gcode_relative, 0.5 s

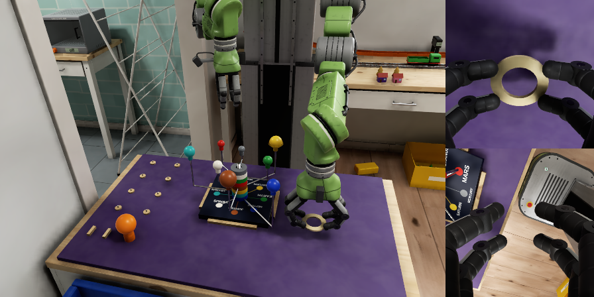R 308 -91 1007, 0 0 -100, -92 -39 0, 29, tips 19 -22 147, 18 23 147, -18 22 146, -18 -22 146. L 574 174 825, 0 0 -100, -11 99 0, 38, tips 19 27 131, 18 -27 131, -18 -27 131, -18 26 131. Base. Camera 1203 155 1408, -82 -25 -52, -26 96 -6

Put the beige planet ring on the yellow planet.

T1 G91 G1 X-0.3 Y0.1 Z0.4 A0.0 B0.0 C0.0 S29.4
T2 G91 G1 X-84.9 Y-19.3 Z88.7 A0.0 B0.0 C0.0 S23.0
